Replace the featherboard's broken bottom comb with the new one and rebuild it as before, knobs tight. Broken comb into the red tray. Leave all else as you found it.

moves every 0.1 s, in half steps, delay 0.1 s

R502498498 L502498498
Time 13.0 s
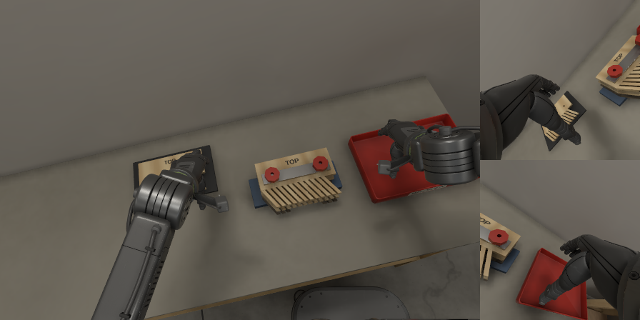C564 R561654323500600500500500600081t513490603i518589604m503590605r489590602l476588586e632584284 L464647308500600500500500400081t513510603i518411604m503410605r489410602l476412586e446609212

Lm500501500
Li498500500m500516499r500509501l500502501
Li497500500m500537488r500536496l502520506
Li496500500m501547468r502554473l505545497
Li497500500m502536463r502544457l506552473
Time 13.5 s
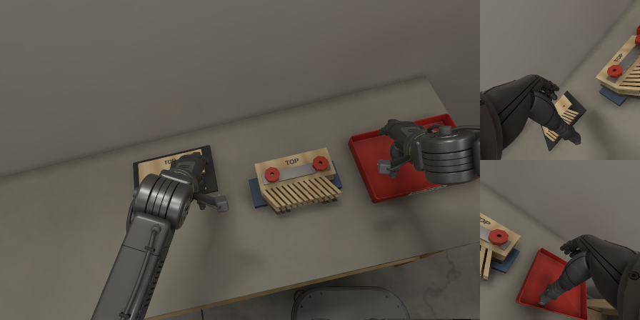C564 R561654323500600500500500600081t513490603i518589604m503590605r489590602l476588586e632584284 L464647308500600500500500400074t513510603i516411604m503438599r489434602l477424590e446609212

Lm501516473r502521461l504533460
Li499500500m501504488l502511468
Lm500501494l500500488
Lm500500496r500500498
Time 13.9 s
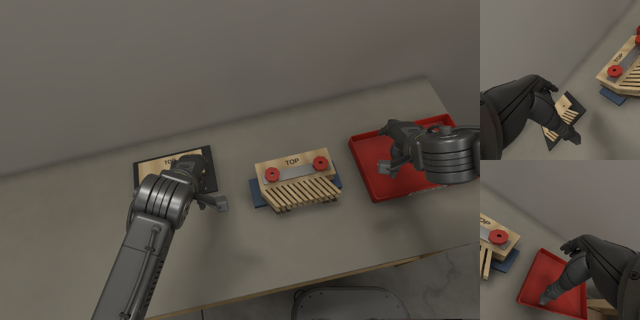C564 R561654323500600500500500600081t513490603i518589604m503590605r489590602l476588586e632584284 L464647308500600500500500400061t513511603i513411604m505463566r491467559l482468553e446609212

Rm500499500 Lm500500497r500500498l500500498
Ri498500500m500484499r500491501l500498501
Ri496500500m500463488r500464495l502480506
Ri496500500m501453468r502446473l505455497 Lr500499499
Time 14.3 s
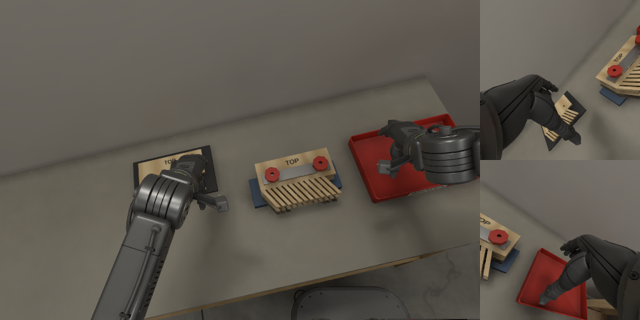C564 R561654323500600500500500600081t513490603i517589604m503580605r489584603l476586587e632584284 L464647308500600500500500400061t513511603i513411604m505463562r491467557l482468551e446609212

Ri497500500m502464463r502456456l506448473
Rm501484473l504467460
Rm501496488l502489468
Rm500499494l500500488
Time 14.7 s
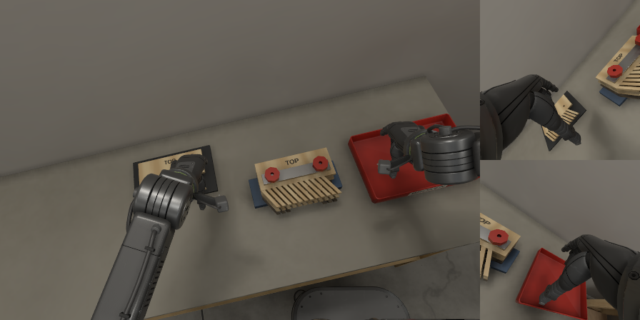C564 R561654323500600500500500600061t513490603i513589604m505537568r491533561l482532558e632584284 L464647308500600500500500400061t513511603i513411604m505463562r492466556l482468550e446609212

Rm500500496r500500498l501500498
R502494498r500500498l500500498 L502492498
R502480498e500482500 L502478498e500482502
R502460498r500500498e500464500 L502460498e500464502
